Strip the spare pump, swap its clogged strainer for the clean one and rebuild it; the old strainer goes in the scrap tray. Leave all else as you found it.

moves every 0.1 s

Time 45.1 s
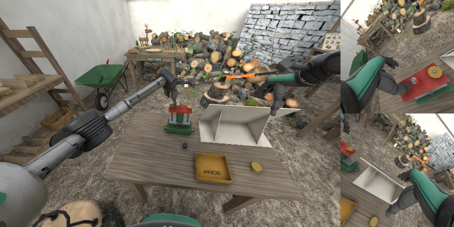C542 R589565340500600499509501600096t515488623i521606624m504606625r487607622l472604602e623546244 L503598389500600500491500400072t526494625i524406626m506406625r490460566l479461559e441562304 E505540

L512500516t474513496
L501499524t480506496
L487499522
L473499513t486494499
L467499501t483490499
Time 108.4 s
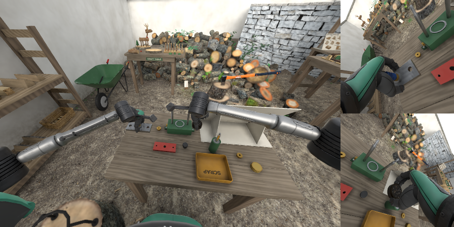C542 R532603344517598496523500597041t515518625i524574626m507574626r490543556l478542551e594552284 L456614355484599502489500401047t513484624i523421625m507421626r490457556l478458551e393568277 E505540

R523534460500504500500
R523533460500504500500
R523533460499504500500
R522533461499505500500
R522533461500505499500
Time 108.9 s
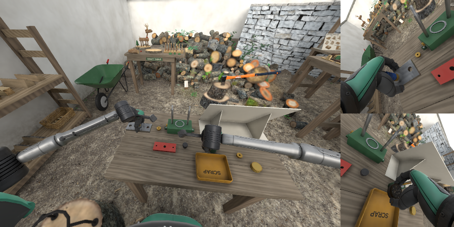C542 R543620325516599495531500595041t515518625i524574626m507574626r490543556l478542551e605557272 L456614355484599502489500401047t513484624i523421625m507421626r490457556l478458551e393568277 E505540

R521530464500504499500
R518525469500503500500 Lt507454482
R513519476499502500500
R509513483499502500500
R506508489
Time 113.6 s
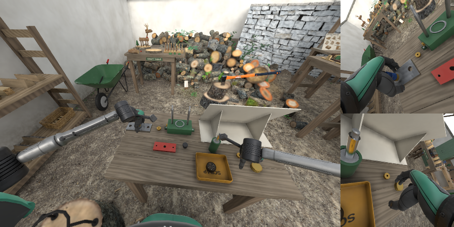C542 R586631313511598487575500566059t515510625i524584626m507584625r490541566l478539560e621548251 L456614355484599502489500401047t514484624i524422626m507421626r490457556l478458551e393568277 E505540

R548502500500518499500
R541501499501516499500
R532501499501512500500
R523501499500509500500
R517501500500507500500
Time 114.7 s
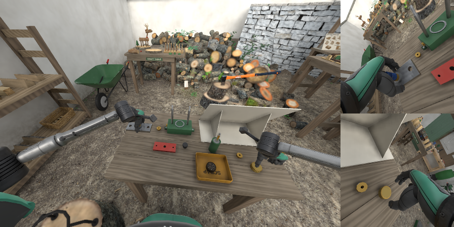C542 R608632313507598484591500541059t515510625i524584626m507584625r490541566l478539560e623546245 L456614355484599502489500401047t514484624i524422626m507421626r490457556l478458551e393568277 E505540

R501510500
R502520500
R502526500500500501500
R502525501e495506510
R501523501
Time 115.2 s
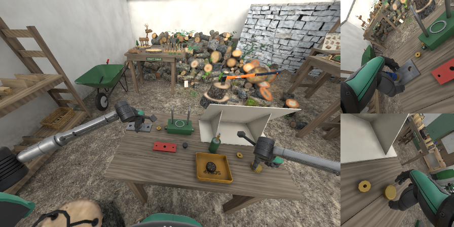C542 R609642313507598484591501541059t515510625i524584626m507584625r490541566l478539560e622549248 L456614355484599502489500401047t514484624i524422626m507421626r490457556l478458551e393568277 E505540

R500518501
R500512499
hold
hold
Rt500502500i500498500m500497500
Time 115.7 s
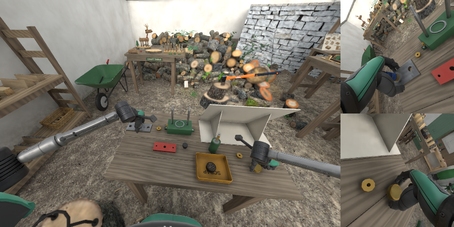C542 R609647313507599484591500541059t515510625i524584626m507583625r490541566l478539560e621551250 L456614355484599502489500401047t514484624i524422626m507421626r490457556l478458551e393568277 E505540

Rt500507500i500492500m500492500
Rt500511500i500489500m500488500
Rt500511500i500488500m500489500
Rt500509500i500494500m500495500
Rt500502499i500498499m500499499
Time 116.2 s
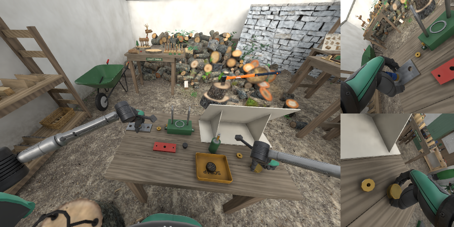C542 R609647313507599484591500541042t515516625i524574626m507574626r490541566l478539560e621551250 L456614355484599502489500401047t514484624i524422626m507421626r490457556l478458551e393568277 E505540

Rt501510498i499496499m500497498r500500498l501500498
Rt501516496i499493498m499493497r500500497
Rt501518497i499492499m499492498l501500497
Rt501518497i499490498m500491498r500500497l501500497
Rr500500497
Rr500500497l500500498
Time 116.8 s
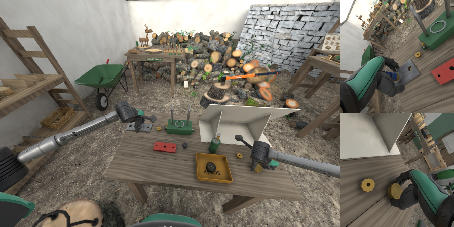C542 R609647313507599484591500541041t515518624i524574625m506573625r490540562l479539556e621551250 L456614355484599502489500401047t514484624i524422626m507421626r490457556l478458551e393568277 E505540

Rr500500497l500500498
hold
R500493499r500501497l500501498 Lt506453481
R500481499
R495467502500499500500
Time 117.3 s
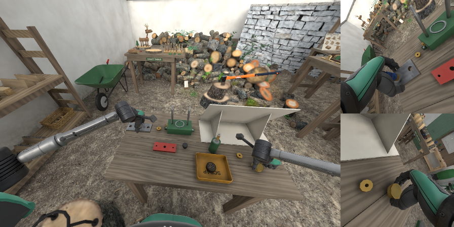C542 R609643313507599484591500541041t515518624i524574625m506573625r490541558l479540553e621550249 L456614355484599502489500401047t515484624i524421626m507421626r490457556l478458551e393568277 E505540

R486457506500497500500r499501498l500501498
R475456510500493500500
R464460514500490500500
R458464517500488500500
R455465518500488500500r500502499l500501500
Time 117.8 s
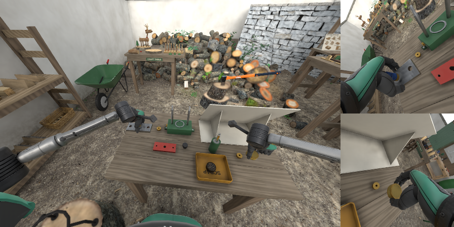C542 R596624319509599486585500552041t515518624i524574625m506573625r490542556l478541551e621546251 L456614355484599502489500401047t515484624i524421626m507421626r490457556l478458551e393568277 E505540

R455466518500488500500
R455466518500488500500
R456466518500488500500
R456465518500488500500e485491529
R456466518500488500500
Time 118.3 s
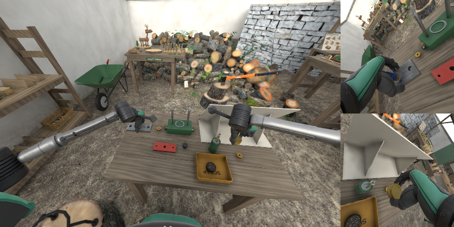C542 R571606329512598488571500570041t515518624i524574625m506573625r490543556l478542551e616544264 L456614355484599502489500401047t515484624i524421626m507421626r490457556l478458551e393568277 E505540

R456466518500488500500
R455466518500488501500
R455465517500487501500
R456465517500487500500
R456466517500488500500
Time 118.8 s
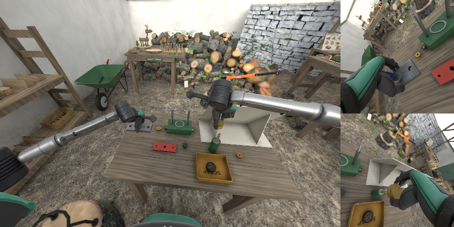C542 R549589338515598490555500584041t515518624i524574625m506573625r490543556l478542551e605539278 L456614355484599502489500401047t515484624i524421626m507421626r490457556l478458551e393568277 E505540

R456467520500488500500
R456470523500487501500
R456475527501486500500
R457484533501485500500
R462494539501486500500
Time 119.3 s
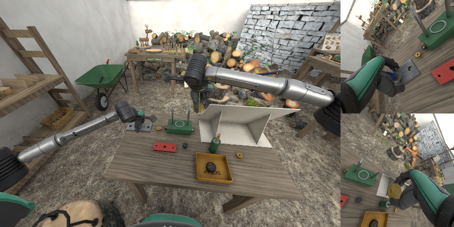C542 R529577351517598494536500593041t515518624i524574625m506573625r490543556l478542551e589533290 L456614355484599502489500401047t515484624i524421626m507421626r490457556l478458551e393568277 E505540

R468506544500487501500 Lt504453481
R473515547501487501500
R477521548501487500500
R481529542501489500500
R486539533501492500500
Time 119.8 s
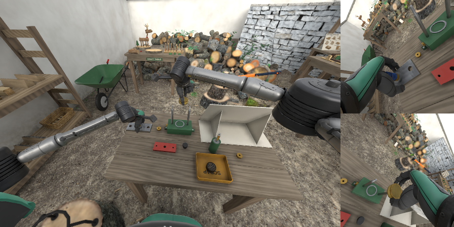C542 R514587375518598496514501599041t515518624i524574625m507573625r490543556l478542551e571535297 L456614355484599502489500401047t515484624i524421626m507421626r490457556l478458551e393568277 E505540

R492544520502495501500
R498544509
R501542502
R502541499
R501540499
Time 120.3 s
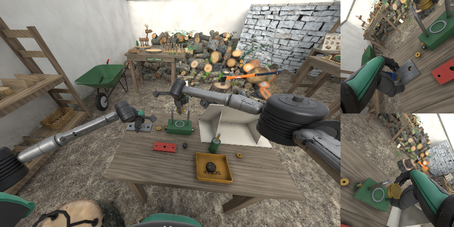C542 R513608379517599498510500599041t515518624i524574625m507573625r490543556l478542551e565545298 L456614355484599502489500401047t515484624i524421626m507421626r490457556l478458551e393568277 E505540

R501540499
R500539499
R501536499
R501527499
R501516499
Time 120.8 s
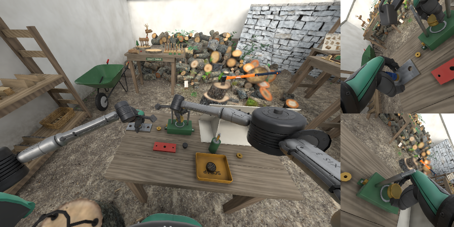C542 R513625379517599498510500599041t515518624i524574625m507573625r490543556l478542551e561553296 L456614355484599502489500401047t515484624i524421626m507421626r490457556l478458551e393568277 E505540

R500506499
hold
R500500500
hold
hold
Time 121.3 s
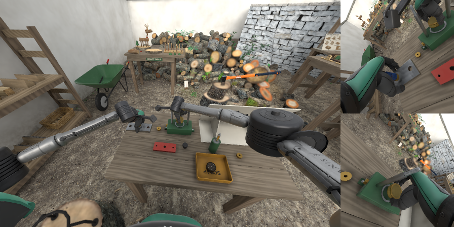C542 R513627379517599498510500599041t515518624i524574625m507573625r490543556l478542551e561554296 L456614355484599502489500401047t515484624i524421626m507421626r490457556l478458551e393568277 E505540

hold
R501509498
R502518498
R502518498
R502509499
R500503500
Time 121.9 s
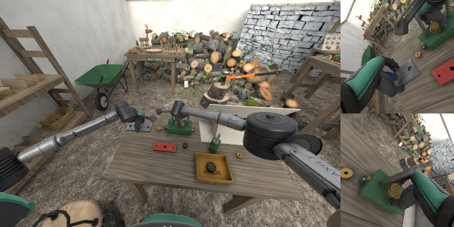C542 R514632378517599498510500599041t515518624i524574625m507573625r490543556l478542551e559556295 L456614355484599502489500401047t515484624i524421626m507421626r490457556l478458551e393568277 E505540

hold
R499499500
R499499499
R499500497
R501500497
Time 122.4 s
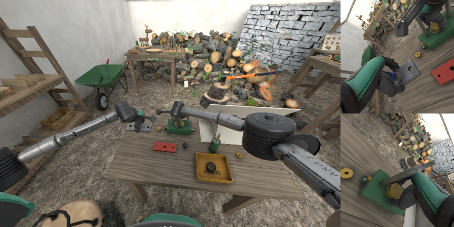C542 R513633378517599499510500599041t515518624i524574625m507573625r490543556l478542551e559557295 L456614355484599502489500401047t515484624i524421626m507421626r490457556l478458551e393568277 E505540

R503500498
R503500500
R502500501
R499500502
R498500501
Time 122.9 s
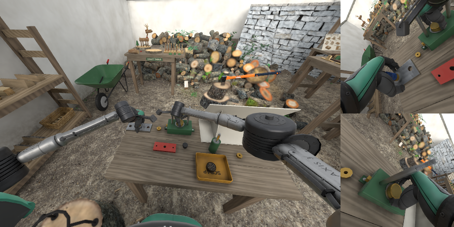C542 R514633379517599499510500599041t516517625i524574625m507573625r490543556l478542551e559557296 L456614355484599502489500401047t515484624i524421626m507421626r490457556l478458551e393568277 E505540

R497500499
R499500498
R501501498
hold
hold
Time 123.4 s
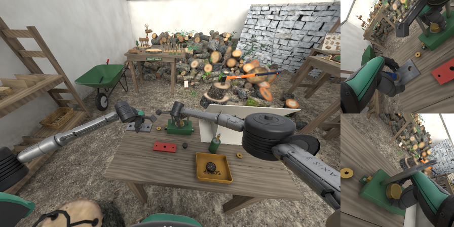C542 R513633379517599499510499599041t515517625i524574625m506573625r490543556l478542551e559557295 L456614355484599502489500401047t515484624i524421626m507421626r490457556l478458551e393568277 E505540

Rt501509499i499495500m500496499
Rt500499500i500499500m500499500
Ri500501500m500501500
Rt500499500i500502500m500502500
Rt500499500i500503500m500503500
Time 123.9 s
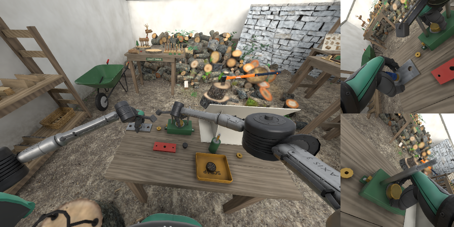C542 R513633379517599499510499599045t515515625i524575625m506575625r490543556l478542551e559557296 L456614355484599502489500401047t515484624i524421626m507421626r490457556l478458551e393568277 E505540

Rt500498500i500504500m500503500 Lt503453481i498524494
Rt500492500i500510500m500509500r500498504l501498502
Rt500494500i500511500r500499503l500499503
Rt500497500i500510500r500498506l501498505
Ri500502500l500499503
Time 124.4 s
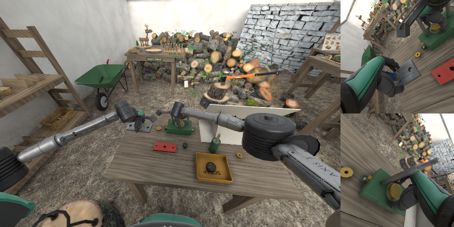C542 R513634378517599499510500599061t515509625i524586625m507583625r490542559l478541554e559557295 L456614355484599502489500401047t513484624i525422626m507421626r490457556l478458551e393568277 E505540

Ri500498500r500500504
Rr500500503l500500502 Lt506453481
hold
Rr500500502
Rr500500501l501500502 Lt507453481
Rr500499501
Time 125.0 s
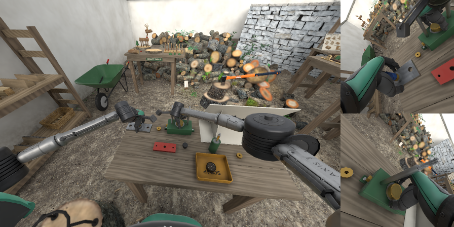C542 R513634379517599499510500599059t515510625i524584625m507584625r490541565l478540558e559557295 L456614355484599502489500401047t513484624i525422626m507421626r490457556l478458551e393568277 E505540

R501488499r500499501e505498501
R500469499l500499501e511489503
R500452500e515480504
R500446500e513476505
R500446499e511476505
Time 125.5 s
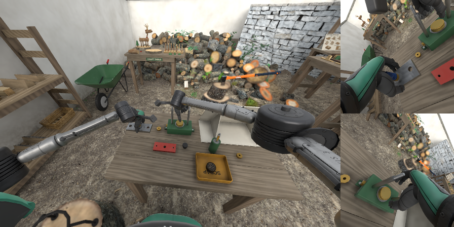C542 R513616379517599499510499599059t515510625i524584625m507584625r490540566l478539560e564551297 L456614355484599502489500401047t514484624i525422626m507421626r490457556l478458551e393568277 E505540

R500446499e509477504
R499446499
R500446499
R506455489
R515468472500500501500 Lt507453481
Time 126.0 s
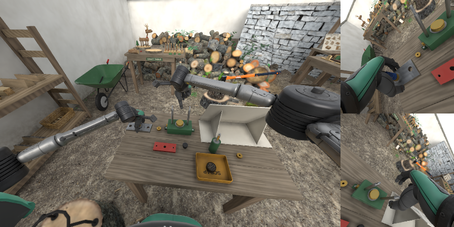C542 R515591376517599499510499599059t515510625i524584625m507584625r490540566l478539560e569539297 L456614355484599502489500401047t514484624i525422626m507421626r490457556l478458551e394568277 E505540

R524479458500500502500
R527483452499500503500
R528483451499500503500
R527484451499500503500
R529488452500500503500 L508490503
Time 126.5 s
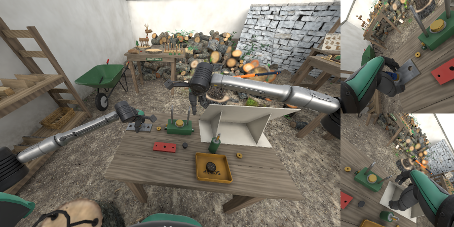C542 R526583355512599500510499599059t515510625i524584625m507584625r490540566l478539560e592535288 L456614355484599502489500401047t516484624i525421625m507421626r490457556l478458551e393568277 E505540

R532493454499500503500 L523476509
R537502460499500503500 L537464514e528499530
R543515469499500503500 L543459516e533496533
R544528481 L542460516e536494532
R541536493499500501500 L541460517e538492531
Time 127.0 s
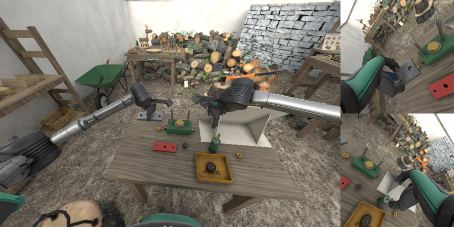C542 R544586338508600500510499599059t515510625i524584625m507584625r490540566l478539560e612537270 L472600361484599502489500401047t516484624i525421625m507421626r490457556l478458551e406568290 E505540

R535537500499500501500 L540461517e539488529
R529533503500500501500 L540462517e541485527
R522524503 L542463517e543483524
R516518501 L545468517e545482521
R510511500 L547480517e547484517
